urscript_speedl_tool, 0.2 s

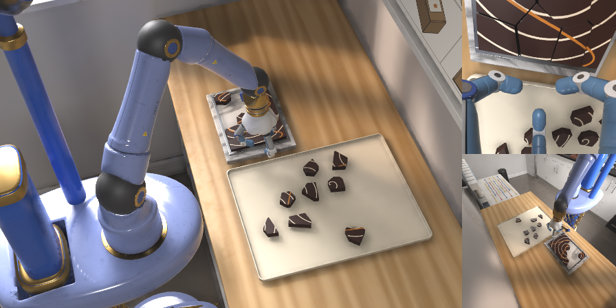R -33 1528 1292, 4 100 3, 100 -4 -9, 44, tips 0 -30 133, 26 15 132, -26 15 133. Base. Camera 2428, -6 77 64, 100 8 0

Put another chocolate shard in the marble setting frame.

speedl(in_tool([-0.247, 0.136, -0.004, 0.04, -0.03, 0.93]), a=5)
rq_move(176)
set_thumb([0.000, 0.000, 0.000])
set_index([0.000, 0.000, 0.000])
set_middle([0.000, 0.000, 0.000])
set_base([0.000, 0.000, 0.00])
